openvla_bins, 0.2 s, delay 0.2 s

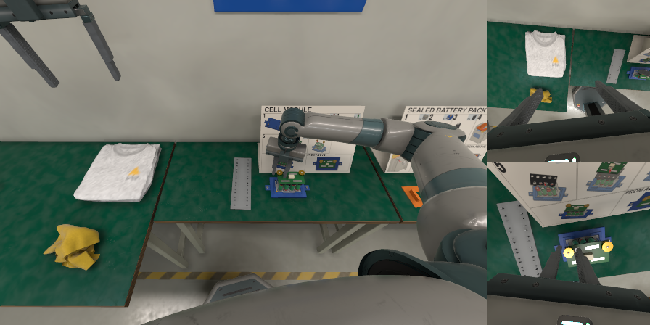R 146 40 770, 0 61 79, 95 24 -19, 34. L -379 -203 450, 0 61 79, 98 -17 13, 128. Base. Camera 1534, 0 -61 -79

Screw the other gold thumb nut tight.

128 128 128 128 75 59 68 128 128 128 128 128 128 255 128 128 128
